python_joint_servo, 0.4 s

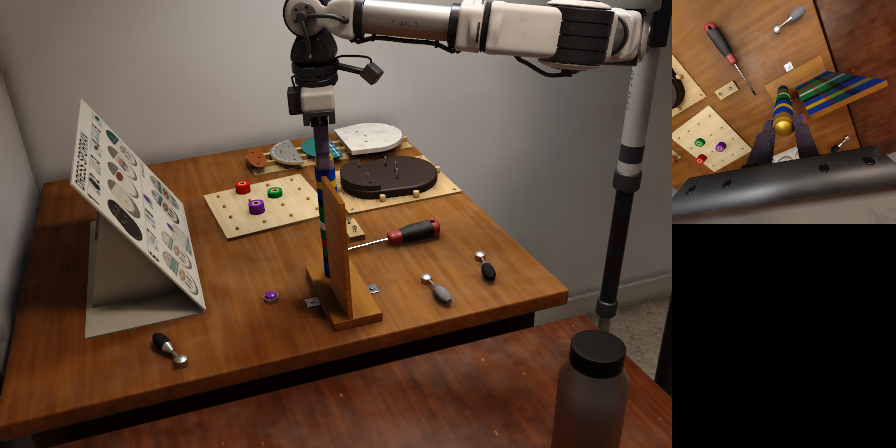R joints -66 103 86 80 78 96 -16, 768 250 233, 0 1 -100, -3 100 1, 26. Torso joints 667. Base. Camera 720 1258 659, 3 -88 -48, -100 0 -7
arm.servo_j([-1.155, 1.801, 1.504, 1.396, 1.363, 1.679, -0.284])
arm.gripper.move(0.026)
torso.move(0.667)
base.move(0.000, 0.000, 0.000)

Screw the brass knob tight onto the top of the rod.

arm.servo_j([-1.157, 1.762, 1.458, 1.398, 1.398, 1.716, 0.634])
arm.gripper.move(0.000)
